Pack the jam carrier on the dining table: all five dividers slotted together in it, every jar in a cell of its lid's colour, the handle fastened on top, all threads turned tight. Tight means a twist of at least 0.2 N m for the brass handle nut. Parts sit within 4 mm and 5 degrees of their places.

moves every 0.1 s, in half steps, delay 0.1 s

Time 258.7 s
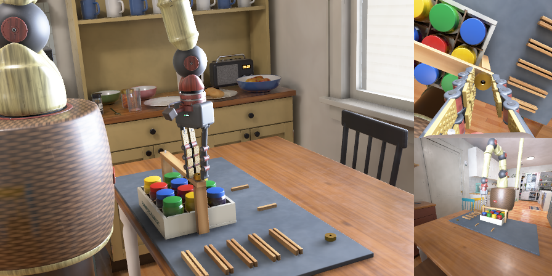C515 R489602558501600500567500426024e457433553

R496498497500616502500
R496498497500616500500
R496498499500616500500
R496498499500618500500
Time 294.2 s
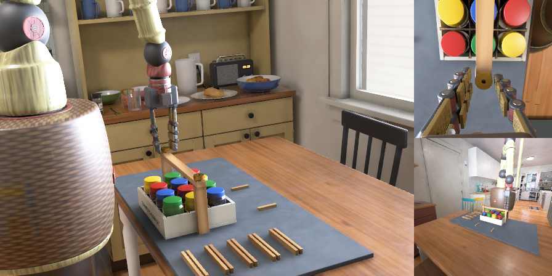C515 R462602624500600499415499448035e437435595

R498496498500384500500
R498496498500384500500
R499498496500384502500
R498498498500384502500
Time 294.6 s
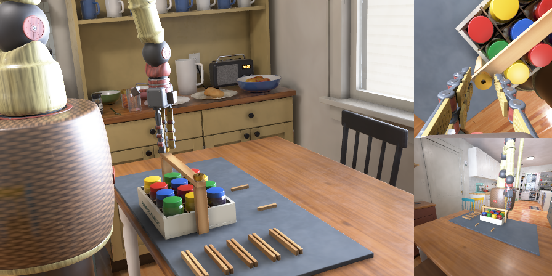C515 R462602624500600499481499402035e436435595

R500496498500384500500
R498496498502384500500
R498496498502384500500
R498496498500384500500
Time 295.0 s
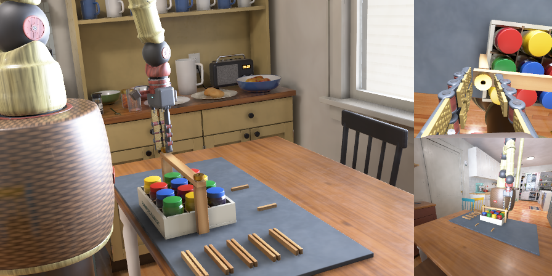C515 R462602624500600499560499420035e437435596

R500496498500384500500
R498496498500384500500
R498498498500384500500
R498496498500384500500
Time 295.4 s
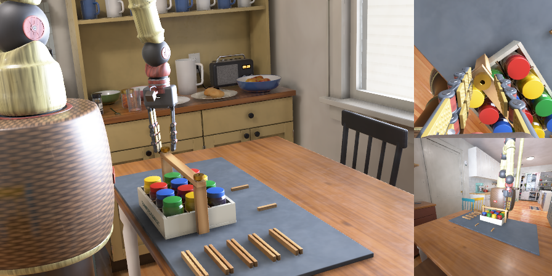C515 R462602624501600500599499490035e437434596

R498496498500384500500
R498496498500384500500
R498498498500384500500
R498498498500384500500
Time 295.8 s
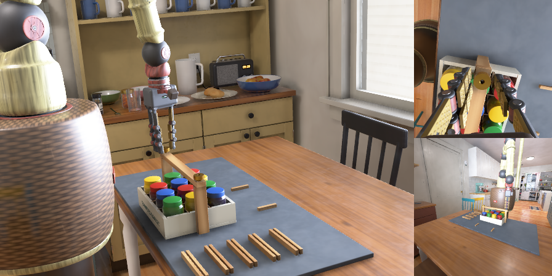C515 R462602624501600500575499566035e437434596

R498498498500384500500
R498496498500382500500
R498496498500382500478
R498496498500384502500
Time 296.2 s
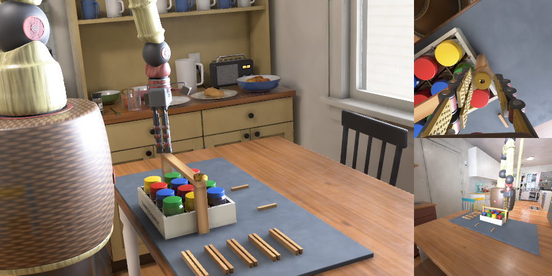C515 R463602624501600500501500600035e438434596

R498498498500392502500
R498498498500430500500
hold
hold
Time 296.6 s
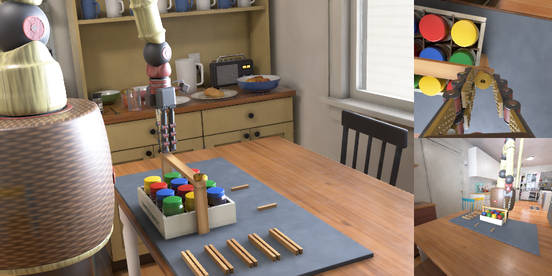C515 R463602624500600500443500582025e438434597

R497496495500500500500
hold
hold
R497496495500546500500
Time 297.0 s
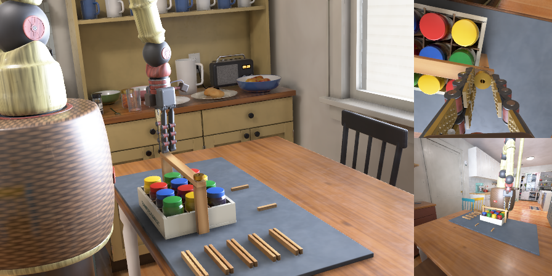C515 R463602624500600500442500582024e438434596

R497496495500594500500
R496496497500616500500
R496496497500618500500
R496496497500618500500
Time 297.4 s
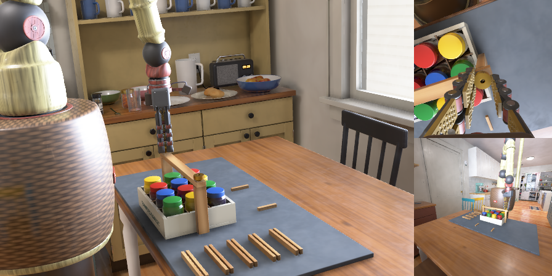C515 R463602624500600500500500600024e438434596

R496496497500618500500
R496496499500618500500
R498496500500618500500
R498496500500618498500
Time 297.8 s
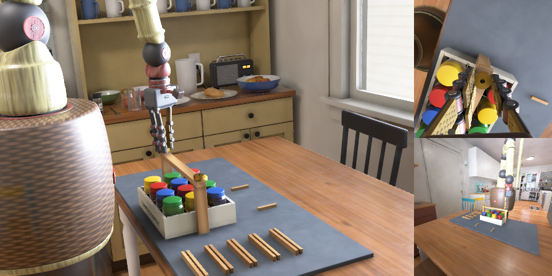C515 R463602624501600500574500567024e438434596

R498496500500618498500
R498496502500618500500
R498496502502620500500
R500496502502620498500
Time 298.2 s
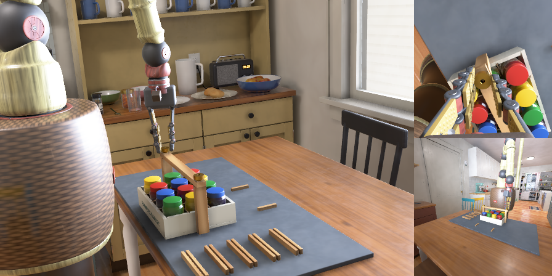C515 R462602623500600499600499491024e437435597

R500496502502618498500
R500496502500618498500
R500496502500618498500
R502496500500618498500
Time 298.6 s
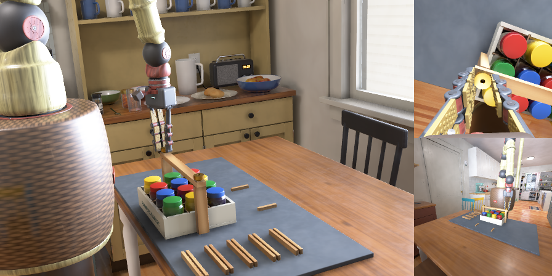C515 R462602624499600498560499420024e437435596

R502496500500618498500
R502496500501618496500
R502496500501618496500
R502496500500618498500
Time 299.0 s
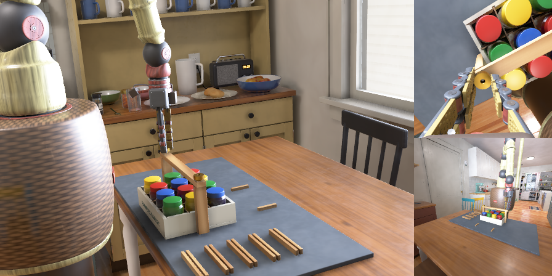C515 R462602624500600499482499402024e437435596

R502496498500618500500
R502496498500618498500
R502496498498618498500
R502496498498618498500
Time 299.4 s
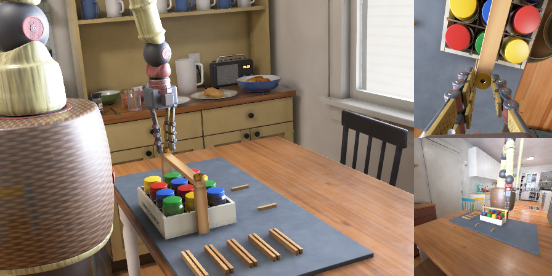C515 R462602624499600500415499447024e437435596

R501496496500618498511
R501496496500618498500
R501496496500610498500
R501496496500572500500
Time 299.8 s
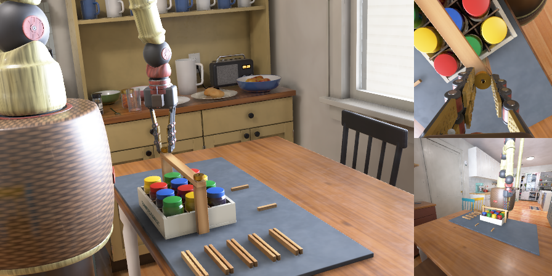C515 R462602624499600500404499527025e437435595

hold
R498496500
R498496500498500498500
hold
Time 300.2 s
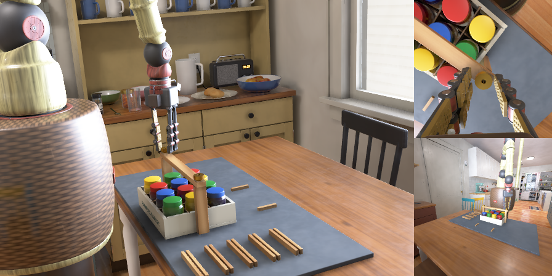C515 R463602624499600500412499547035e438435595

R498496498500500500500
hold
R498498498
hold
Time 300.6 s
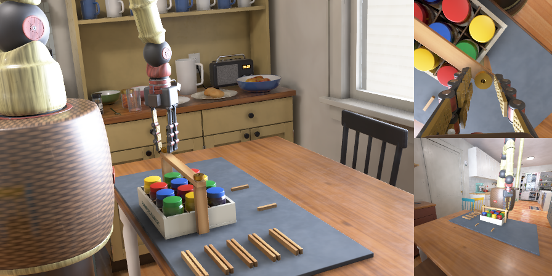C515 R463602624500600500412500547035e437435596

hold
R498496498
R498496498500474500500
R498496498500430500500
R498496498500398500500
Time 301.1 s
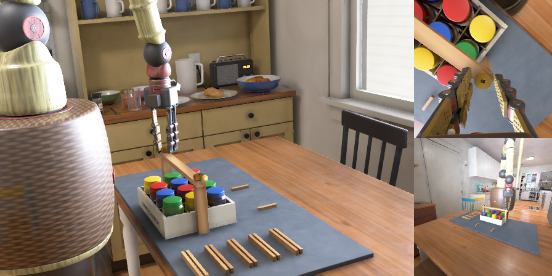C515 R462602624499600500409500542035e437435596

R498496498500386500500
R498496498502384500500
R498498498502384500500
R499498496500384500500
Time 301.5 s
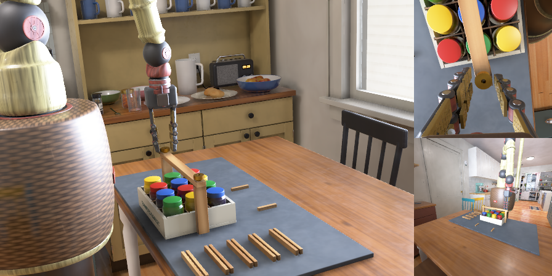C515 R462602624500600500406500467035e437435596

R498496498500384500500
R498496498500384502500
R498496498500384502500
R498498498500384500500
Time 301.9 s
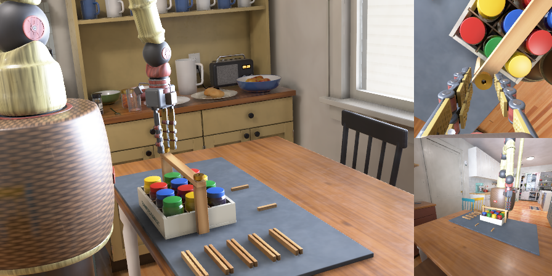C515 R462602624500600499461499408035e437435596

R498496498500384500500
R499496496500384500500
R498496498500384500500
R498498498500384500500
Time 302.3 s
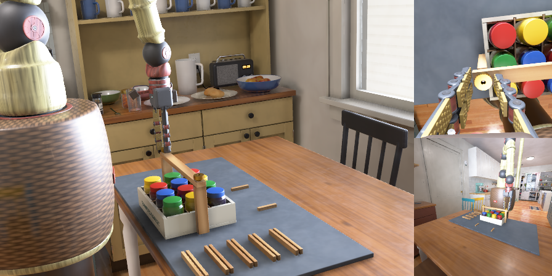C515 R462602624500600499541499409035e437435596

R498498498500384500500
R498498498500384502500
R498496498500384502500
R500496498500384500500
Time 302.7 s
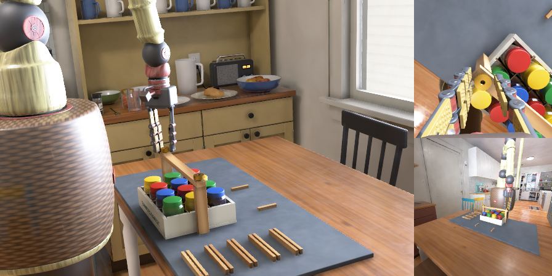C515 R462602624501600499595499469035e437435597

R498496498502384500500
R496498497500384500500
R498498498500384500500
R498498498500384500500
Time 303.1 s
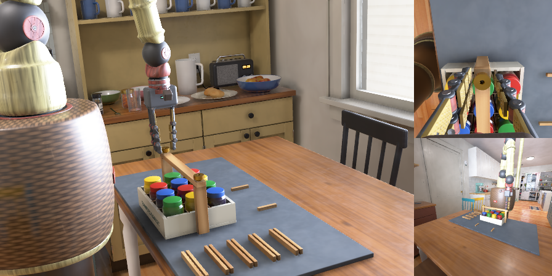C515 R462602624501600500587500549035e438434597

R498496498500384500500
R498496498502384500500
R498496498502384500500
R498496498500384500478
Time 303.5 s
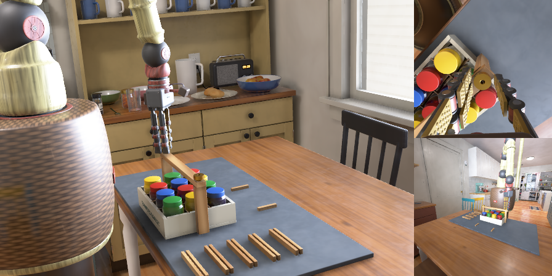C515 R462602624501600500523500597035e438434597

R498496498500382500500
R498496500500408500500
R498496498500452500500
hold
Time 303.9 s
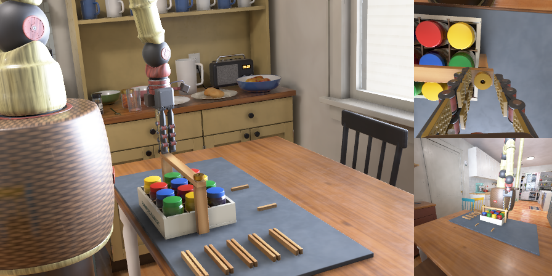C515 R462602624500600500448500586035e438434597

hold
hold
hold
hold
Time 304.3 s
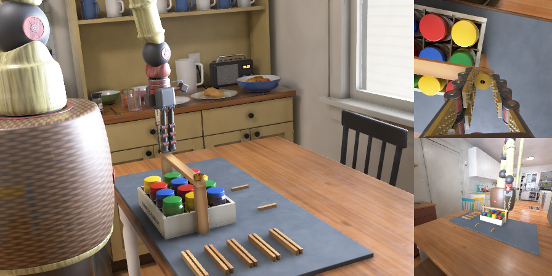C515 R462602624500600500443500582025e438434597

R500498498500546500500
R500498498500592500500
R500498498500616500500
R498498498500616500500
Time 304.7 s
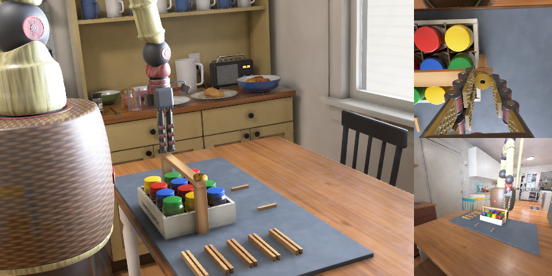C515 R462602624500600500471500596024e438434597

R498498498500616498500
R498498498500616498500
R498498498500618500500
R498498498500618500500
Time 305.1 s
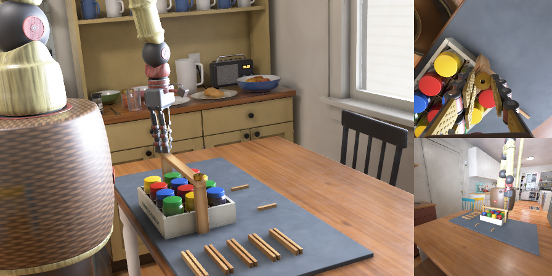C515 R462602624501600500551499586024e438434597

R498498500500616500500
R498498500500616500500
R498498500500616500500
R498498500500616498500
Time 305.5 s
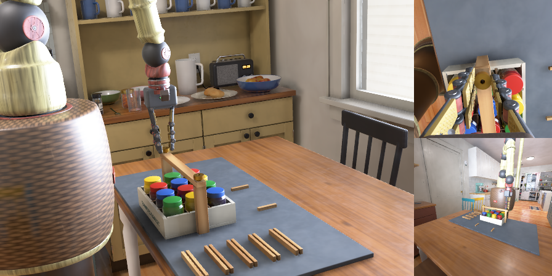C515 R462602624501600499598500521024e438434597

R500498500500618498500
R500498500500618498500
R500498500500616498500
R500498500500616498500
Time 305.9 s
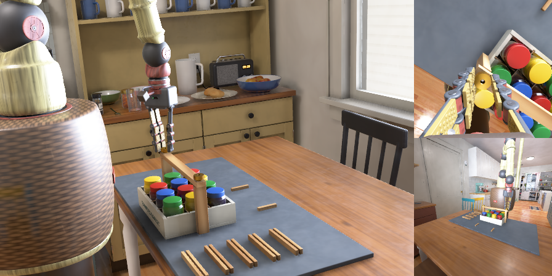C515 R462602624500600499581499441024e438435597

R500498500500618498500
R500498500500618498500
R500498500500616498500
R500498500500616498500
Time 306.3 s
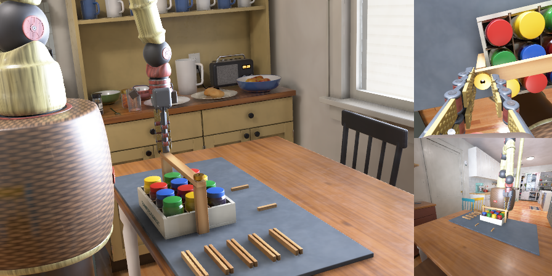C515 R462602624499600499511499401024e438435596

R500498500498616498500
R500498500498618498500
R500498498500618498500
R500498498500616498500
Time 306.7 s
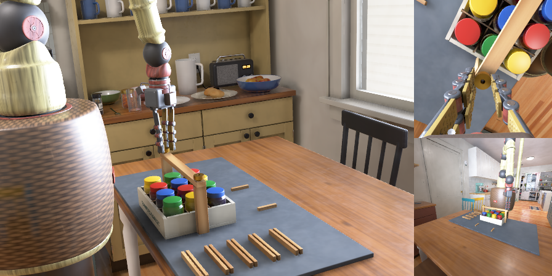C515 R462602624499600499434499425024e438435596

R500498498500616498500
R500498498500616498511
R500498498500618498500
R500498498500610498500
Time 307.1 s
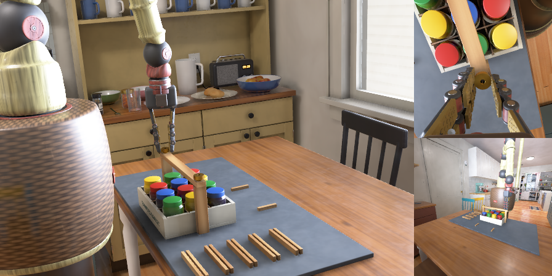C515 R462602624499600500400499498024e438435596

R500498498500570498500
R499496496500528500500
R496496497
R496496497
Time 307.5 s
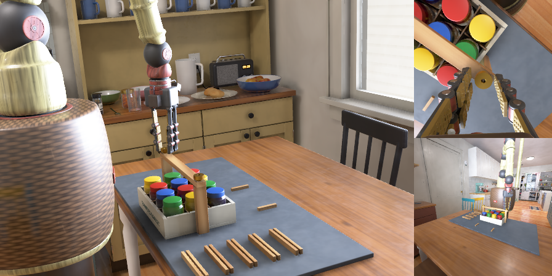C515 R463602624499600500412499548035e438435596

hold
hold
hold
R498498498500456500500
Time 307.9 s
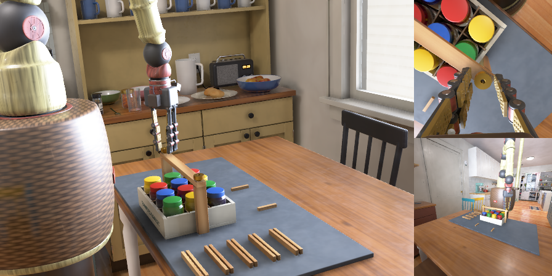C515 R462602624499600500412499548035e438435596

R498498498500412500500
R498496498500390500500
R498496498500388500500
R498496498502388500500
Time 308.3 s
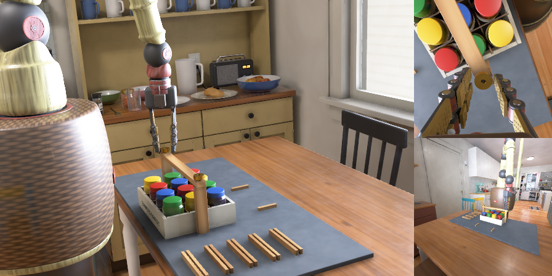C515 R462602624499600499400499491035e438435596

R498496498502388500500
R498496498500390500500
R498496498500390500500
R498498498500388500500
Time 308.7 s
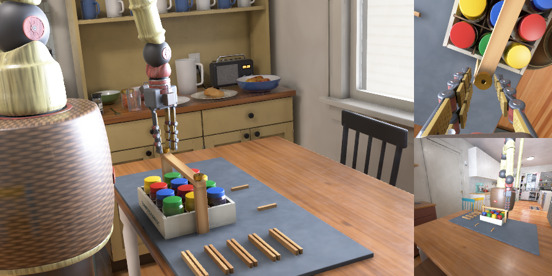C515 R462602624500600499437499422035e437435596

R501498496500388500500
R499498496500388500500
R498496498500390502500
R498496498500390502500
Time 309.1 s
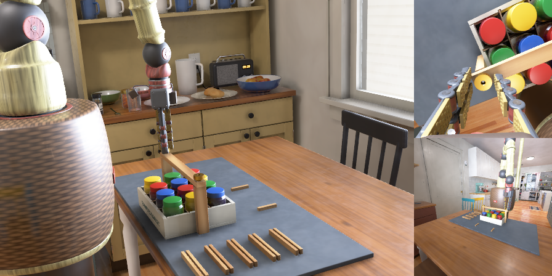C515 R462603624500600499512499401035e437435596

R498496498500388500500
R498498498500388500500
R498496498500390500500
R498496498500390500500
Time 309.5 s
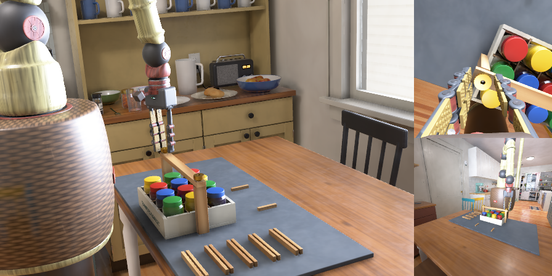C515 R462602624501600499579499439035e437435597

R498496498500388500500
R498498498500388500500
R498498498500388502500
R498498498500390502500
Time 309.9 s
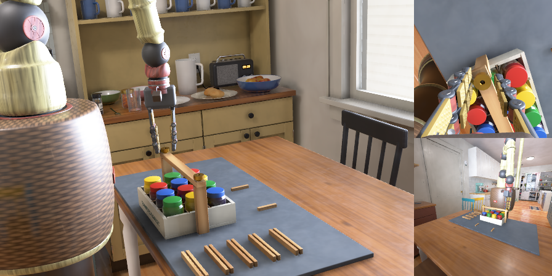C515 R462602624501600499599499514035e438434597

R498496498502390500500
R498496498502388500500
R498496498500388500500
R500496498500388500500
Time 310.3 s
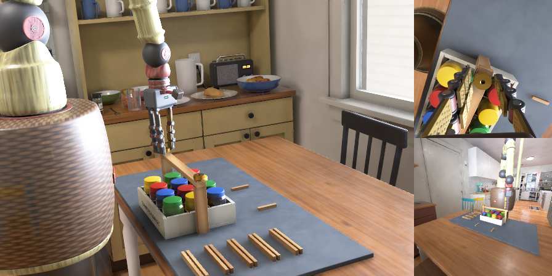C515 R462602624500600500560500580035e438434597

R500496500500388500478
R498496498500388500500
R496496497500396500500
R498498498502434500500
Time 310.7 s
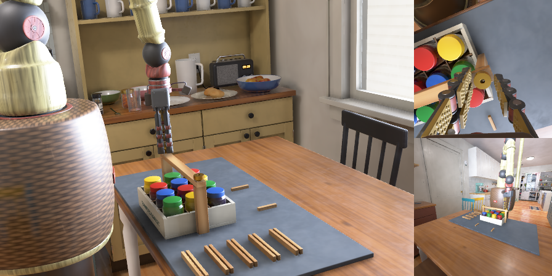C515 R462602624500600500485500599034e438434597

R498498498502474500500
R498498498500496500500
hold
hold
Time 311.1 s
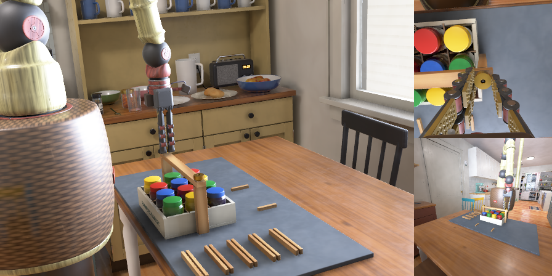C515 R462602624500600500465500594024e439434597

hold
R498496498500542500500
R498498498500584500500
R498498498500604500500
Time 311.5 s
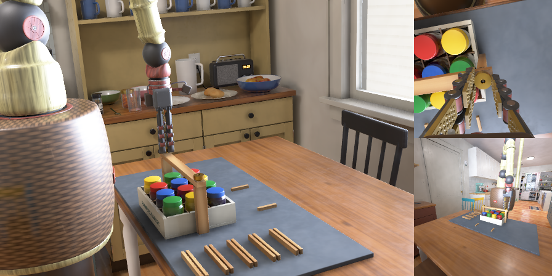C515 R463602624500600500483500599024e439434597

R498496500500604500500
R498498500500606500500
R498498500500606498500
R498496500500606498500
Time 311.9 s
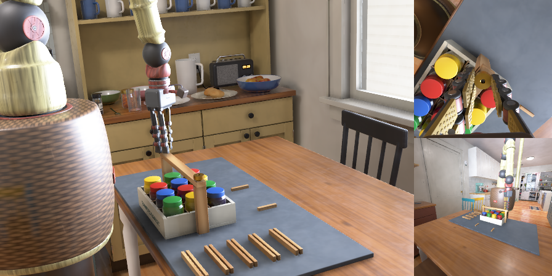C515 R462602624500600500555500583024e438434597

R498496500500604500500
R498496500502606500500
R500498500500606498500
R500498500500606498500
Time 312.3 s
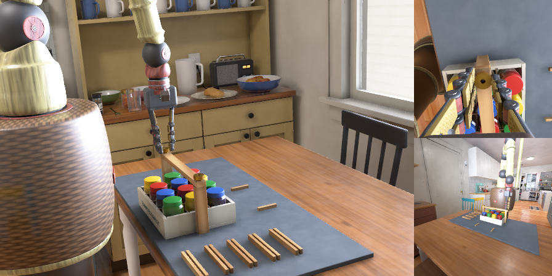C515 R462602624501600499597500523024e438434597

R500498500500604498500
R500498500502606498500
R500498500502606498500
R500498500500606498500
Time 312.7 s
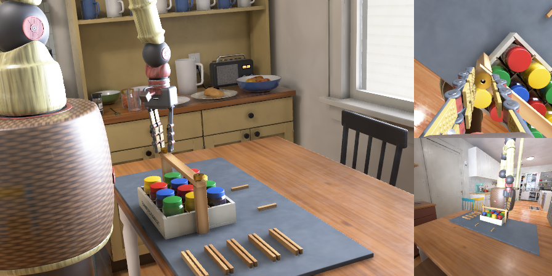C515 R462602624500600499587499450024e438435597

R502498500500606498500
R502498500500606498500
R502496500500600498500
R502496500500578498500
